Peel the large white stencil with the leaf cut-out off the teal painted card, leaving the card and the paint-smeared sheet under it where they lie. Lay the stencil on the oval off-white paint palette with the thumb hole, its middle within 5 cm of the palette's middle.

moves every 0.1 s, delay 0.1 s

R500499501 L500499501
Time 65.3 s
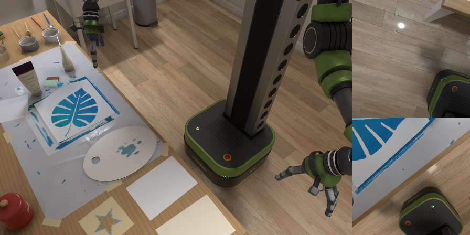C551 R417681487496600496494504600126t500425646i512574647m488574647e499618535 L589681333494600492423500564126t500575645i512426647m488426647e603611412

R500499500499498502500
R500498498498496506500
R501497496497493510500
R501496494496490515500
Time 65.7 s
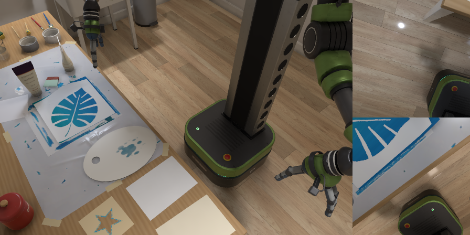C551 R416681486492600494491505599126t500425646i512574647m488574647e500618536 L589681333494600492423500564126t500575645i512426647m488426647e603611412

R501495492495488517500
R501495492494487519500
R500495492494487519500
R500495492494486519500
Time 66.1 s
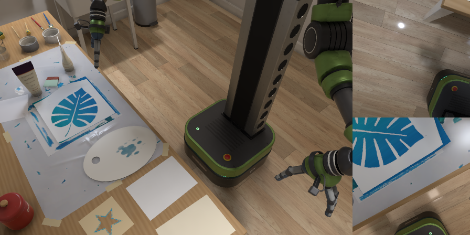C551 R416679483474595486475508597126t500425646i512574647m488574647e506620538 L589681333494600492423500564126t500575645i512426647m488426647e603611412

R499495492495486519500
R499495492495487519500
R499496492494487519500
R500496492494487518500
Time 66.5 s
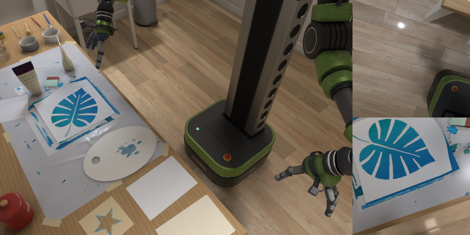C551 R415677479456586474458506591126t500425646i512574647m488574647e513622540 L589681333494600492423500564126t500575645i512426647m488426647e603611412

R500496493494487518500
R499495492494487519500
R499496493495487518500
R499496494495488516500
